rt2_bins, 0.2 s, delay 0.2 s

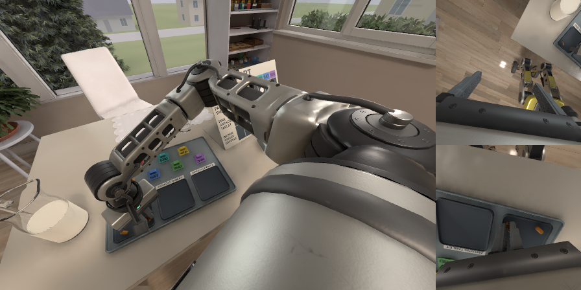R 348 -28 778, 0 1 -100, -11 99 1, 8. L 221 337 1107, 0 0 -100, 0 -100 0, 110. Base. Head -48 46. Camera 94 -60 1234, 47 -52 -72, -74 -67 0

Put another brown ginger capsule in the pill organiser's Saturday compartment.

0 118 99 142 128 128 138 238 128 128 128 128 128 128 0 128 128 128 128 128
